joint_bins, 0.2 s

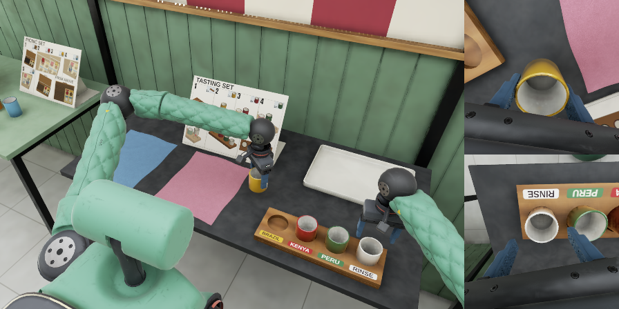R joints 111 81 -93 127 -77 102 -145, 550 -442 132, 0 0 -100, -21 98 0, 82. L joints 109 28 -98 112 105 -85 43, 656 -29 95, 0 0 -100, 64 77 1, 67. Torso joints 490. Base. Camera -196 -357 971, 68 35 -64, 45 -89 -1

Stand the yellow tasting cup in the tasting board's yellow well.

128 128 128 128 128 128 128 189 128 116 131 133 130 130 145 135 129 128 128 128
